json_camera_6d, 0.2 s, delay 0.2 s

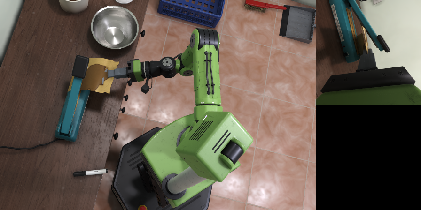R -181 -118 1687, -99 11 9, -12 -34 -93, 2. Camera 1757, 14 -28 -95
{"arm": {"position": [-0.181, -0.118, 1.687], "rotation": [0.075, 0.932, -0.356, -0.125, -0.345, -0.930], "gripper": 0.002}}

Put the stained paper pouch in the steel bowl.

{"arm": {"position": [-0.133, -0.189, 1.652], "rotation": [-0.100, 0.901, -0.421, -0.227, -0.433, -0.872], "gripper": 0.000}}
